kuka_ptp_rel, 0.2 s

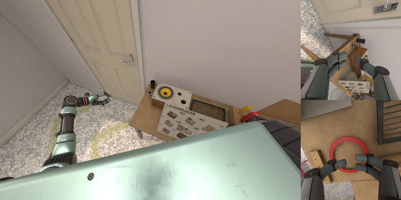R joints -31 58 56 83 -52 2, 148 -666 859, -7 6 -100, 74 -67 -9, 17, tips 0 -18 130, 12 17 131, -12 16 130. L joints 12 19 81 66 -71 111, 576 208 1033, 41 -68 -61, 32 -52 79, 17, tips 0 17 145, 12 -16 147, -12 -17 147. Torso joints 924. Base. Camera 118 -16 1670, 50 -11 -86, -21 -98 0

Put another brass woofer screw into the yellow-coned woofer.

R: PTP_REL {A1 -12.82, A2 2.67, A3 6.55, A4 7.20, A5 9.83, A6 -1.94}
L: PTP_REL {A1 -0.05, A2 0.02, A3 0.08, A4 0.01, A5 0.00, A6 0.03}
L: GRIP(16.3)
